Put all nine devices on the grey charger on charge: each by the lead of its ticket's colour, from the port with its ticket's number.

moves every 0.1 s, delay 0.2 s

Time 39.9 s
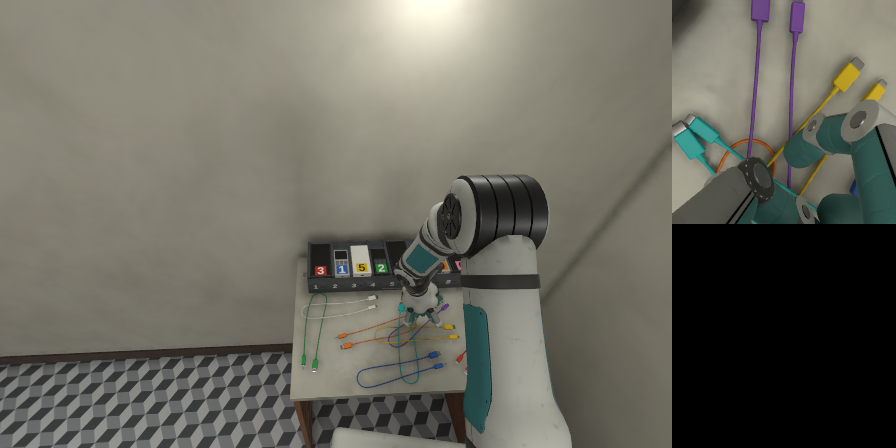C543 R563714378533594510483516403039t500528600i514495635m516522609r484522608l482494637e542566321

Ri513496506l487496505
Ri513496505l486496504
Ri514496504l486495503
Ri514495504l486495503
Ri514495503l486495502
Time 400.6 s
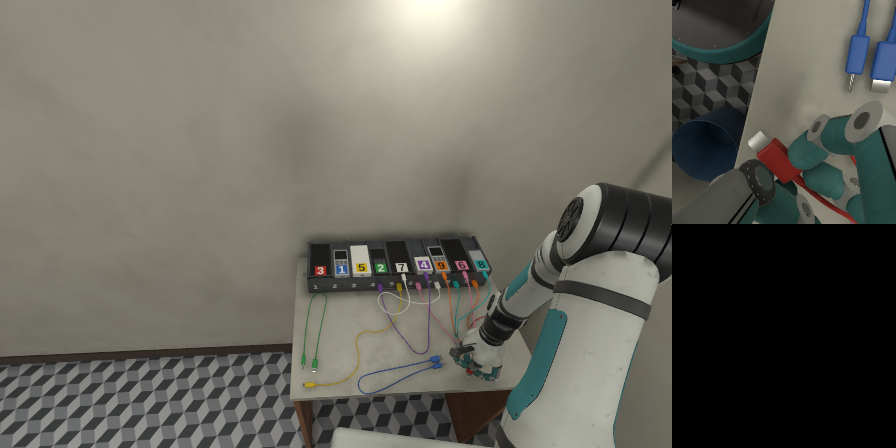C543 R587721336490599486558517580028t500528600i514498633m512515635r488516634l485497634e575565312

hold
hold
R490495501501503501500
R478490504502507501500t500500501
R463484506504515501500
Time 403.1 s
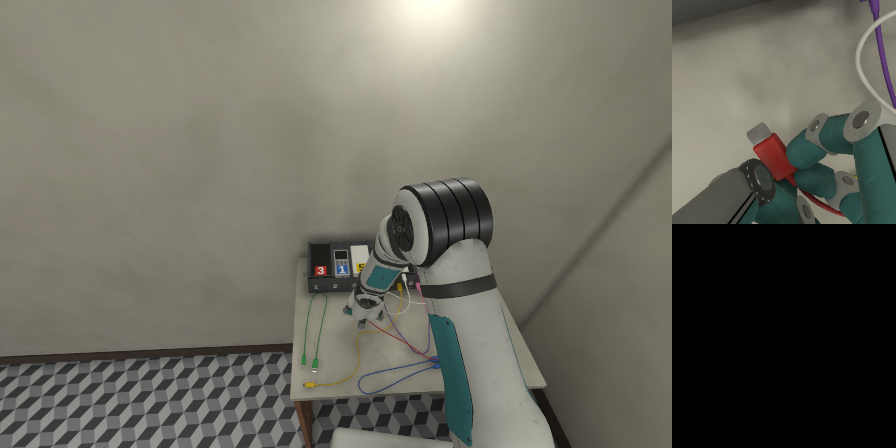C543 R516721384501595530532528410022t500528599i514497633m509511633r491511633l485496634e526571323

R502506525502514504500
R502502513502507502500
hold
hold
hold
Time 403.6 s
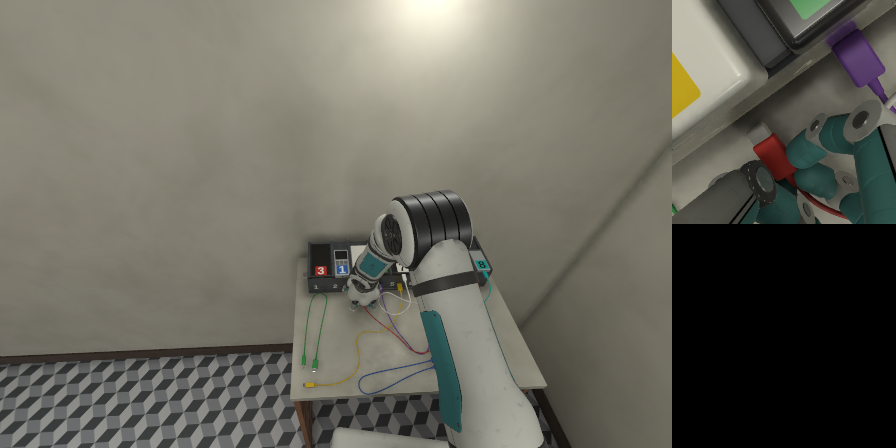C543 R517725398504594533502532405022t500528599i514497633m509511632r491511633l485496634e526577328

hold
hold
R501499499
hold
hold
R502498502500499500500t500500501
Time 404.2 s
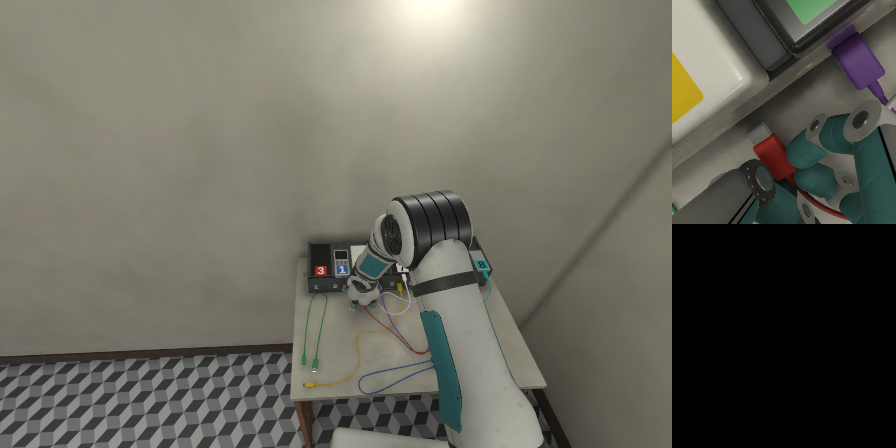C543 R517725398504594533503533406022t500528599i514497633m509511632r491511633l485496634e526577328

R502498506
R502499506
R501499504
R501498503502500500500
R500497502504500500500
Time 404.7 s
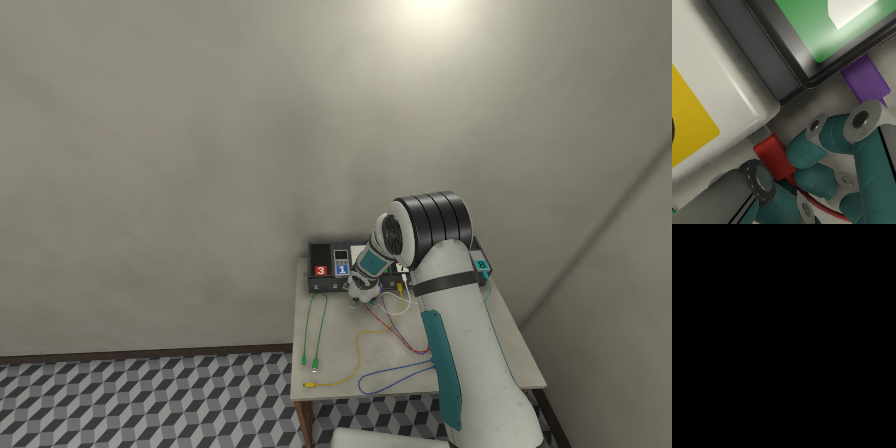C543 R518725401504594533503533406022t500528600i514497633m509511633r491511633l485496634e527578328

R500497503505500500500
R500498503505500500500
R500498503504500501500
R500497503504500501500
R501497503504500500500
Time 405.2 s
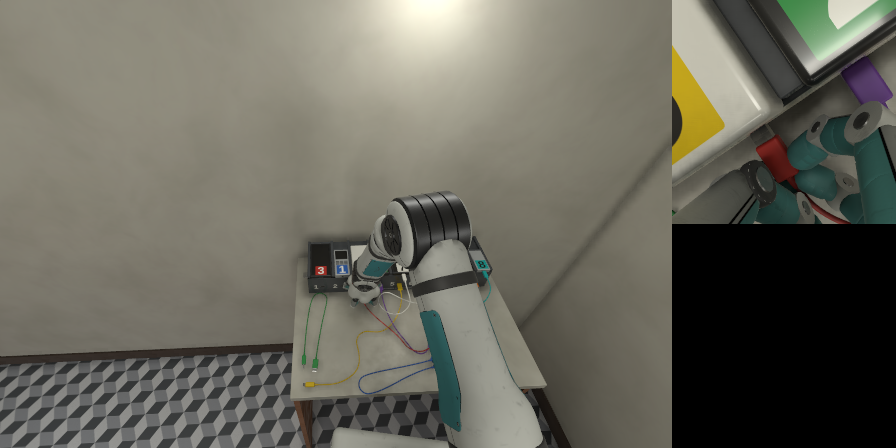C543 R517725402504592539504539408023t500528600i514498633m508513633r490513633l485497634e526578329

R501497504503500500500
R501497504503500500500
R501497505504500500500
R502496506506500500500i496500498
R502496508507500501500
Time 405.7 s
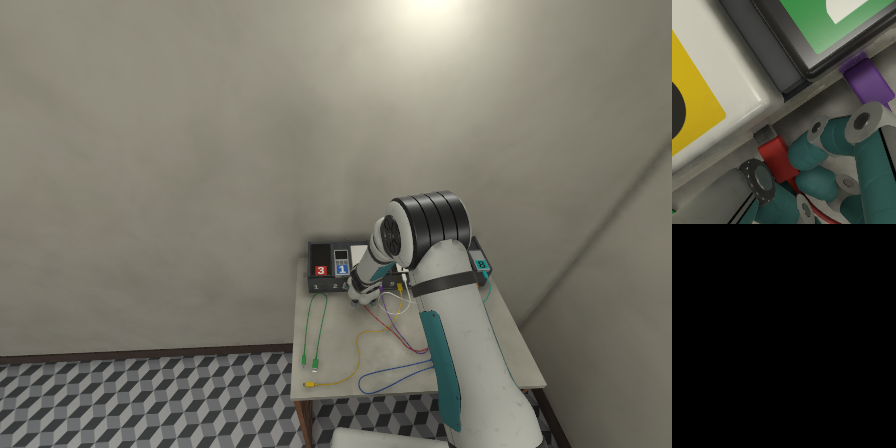C543 R517724402504590544504544410024t500528600i514499633m508514633r490513633l485498634e526578328

R501495510505500501500
R501495511
R501495512i496499497
R501495513502500500500
hold
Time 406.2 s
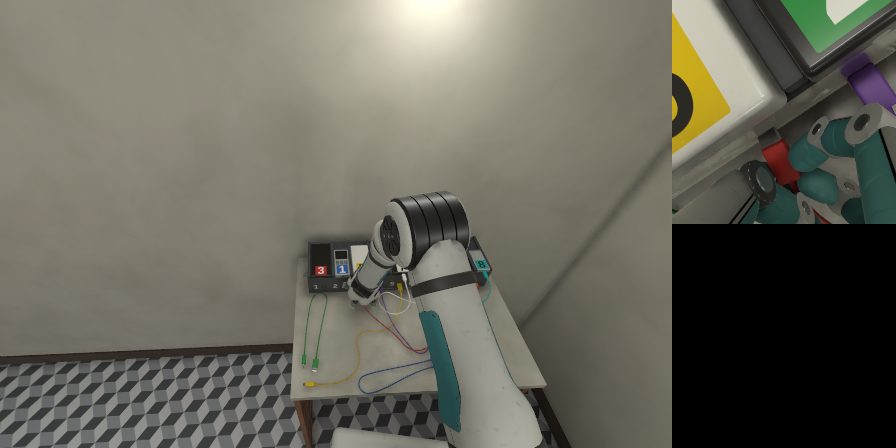C543 R517724404503587548503548413029t500528600i514499633m507518634r489517635l485498633e526578329

R502496512
hold
hold
hold
hold
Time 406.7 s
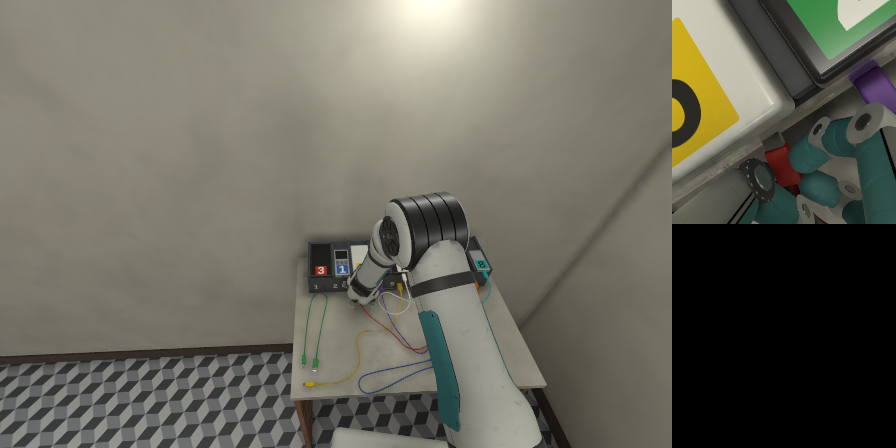C543 R517724404503587549503548413032t500528600i514500632m506520634r487518636l485498633e526579329

hold
R503495505t500499500i497499499m500493498r504494497
R503496501
R502497501t500499499
R502497502t500500498i497500498
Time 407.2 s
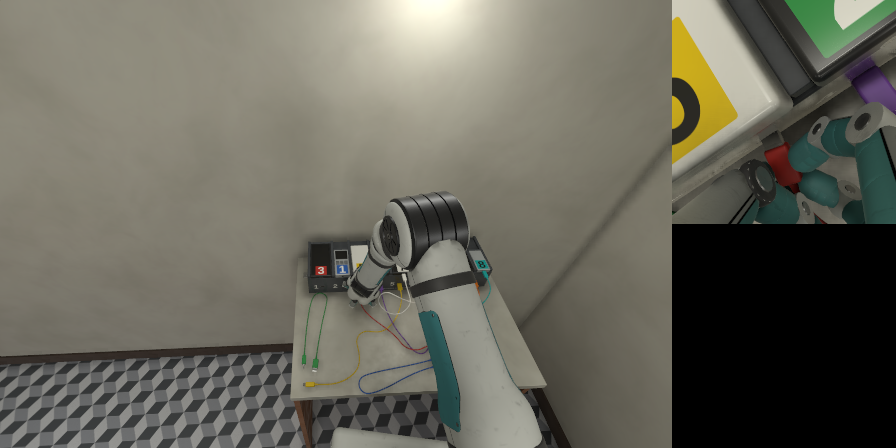C543 R517724404503587549503549413031t500528600i514499633m506520635r487518636l485498633e526578329

R502497502m499494497
Rt500501500m499496498r502497498
Ri502499500m501502500r499502500l498499500
Rt500500501
Rt500500501r498502500
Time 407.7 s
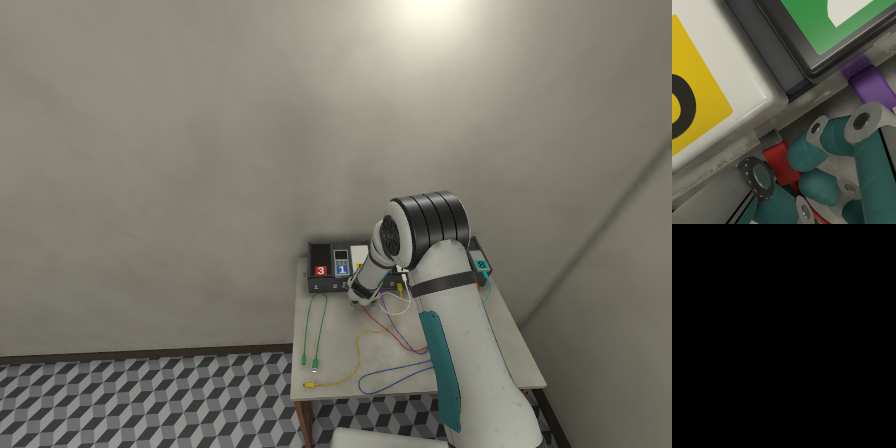C543 R517724403503587549503549413031t500528599i514498632m507520635r487518636l485497634e526578328

Rt500499499i504499503m505503503r496503502l496499503
Ri504498503m506502503r495503502l496498503
Ri504497503r495503502l496498503
Rt500500499i504497503m506502502r496503502l496498503
Ri504498503m505503502r497504502l496498502
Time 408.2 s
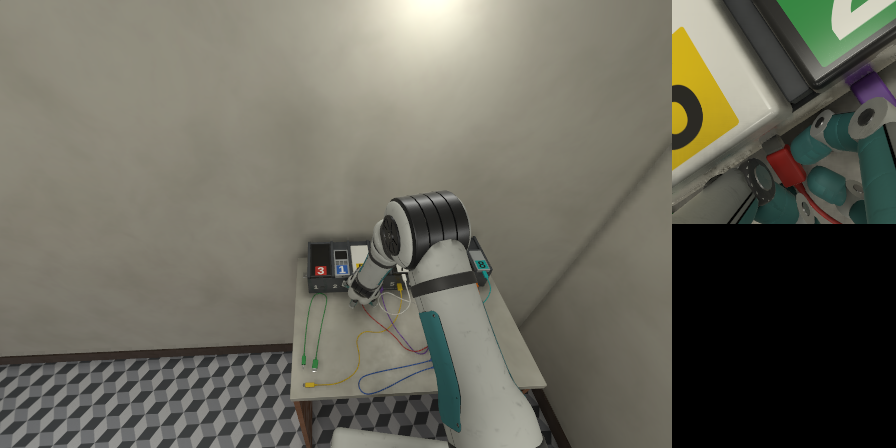C543 R517723404503587550503550413039t500527598i518496635m512524638r482523638l480495636e526578328

Ri505498503m504503502r498505502l495498502
Rt500500501i505498502m504503502r498505502l495498502
Rt500501502i505498502m504503502r498505502l495498502
Ri505498502m504503502r497505502l495498502
Ri505498502m504504502r497504501l495498502
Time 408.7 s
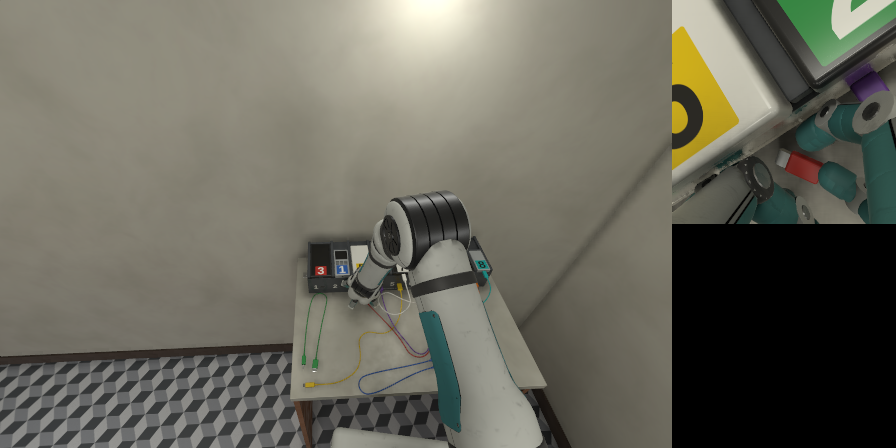C543 R517723404503587550503550413049t500528599i525493639m519528640r479529641l474492639e526578328

R501498498i520493506m513517504r487518503l480493506
R501495495i520493505m513518504r487518503l480492505
R501491491i521493504m513518502r487518502l480491504
R501483488i521493502m511515501r491513501l480489502
R502476485i520493501m509512501r493510501l479491500
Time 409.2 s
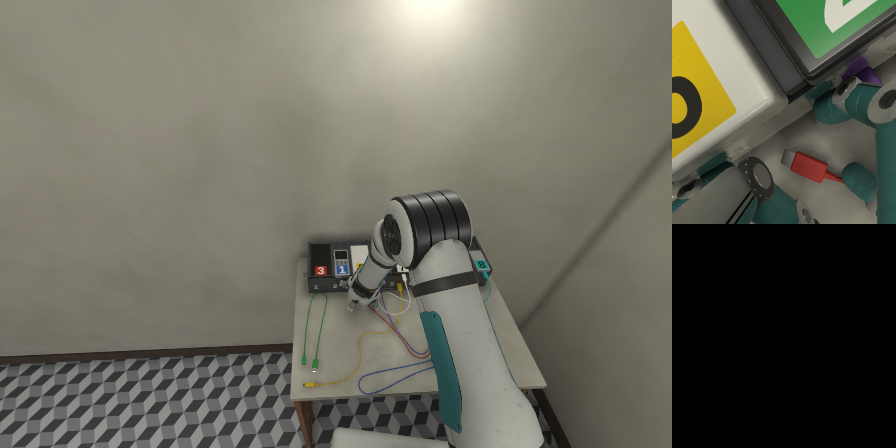C543 R517722402503587550503550413079t500528600i545486645m532545645r465548645l455486645e526576326

R502470483i516494500m507509501r494508501l480494499
R502468483i513496500m506507501r495507501l486497500
R501471487i509497501m505507500r495506501l491499501
R501477491i508498501m505507500r495506500l494499501
R501487495i507497500m505506500r495506500l494499501
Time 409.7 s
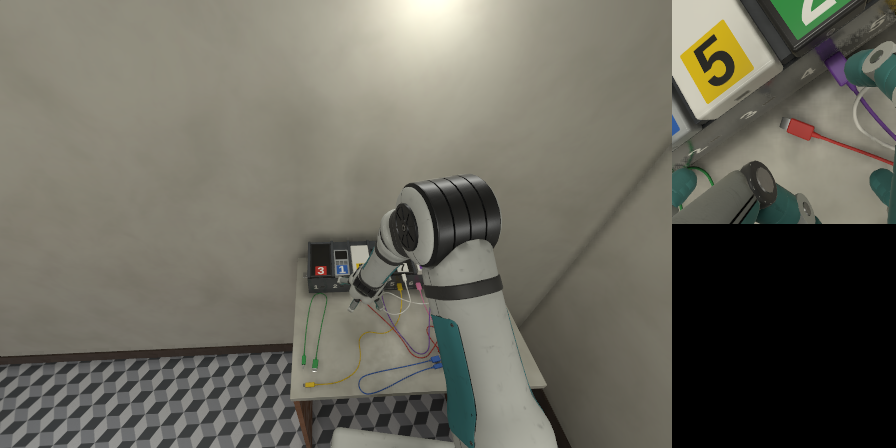C543 R518707394503586550503550414102t500528600i569478646m543560647r456561647l430477646e527562316

Ri508497500m504506500r496505500l494498500
R501499499m503504500l494498500
hold
hold
Rt500497515i483505499m489485499r511485499l517506499
